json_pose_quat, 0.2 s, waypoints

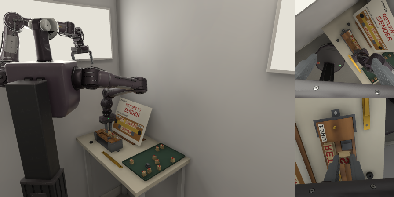R 367 -211 132, 0 0 -100, -66 75 0, 19. L 452 -42 612, 13 -9 -99, 9 -99 10, 110. Base. Camera -885 -577 738, 96 6 -28, 6 -100 -1
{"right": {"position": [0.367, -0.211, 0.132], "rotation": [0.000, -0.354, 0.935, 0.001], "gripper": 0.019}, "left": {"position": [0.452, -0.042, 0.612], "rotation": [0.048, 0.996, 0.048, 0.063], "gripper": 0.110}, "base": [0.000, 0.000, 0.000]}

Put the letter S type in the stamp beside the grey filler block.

{"right": {"position": [0.372, -0.196, 0.131], "rotation": [-0.001, -0.378, 0.926, 0.000], "gripper": 0.012}}
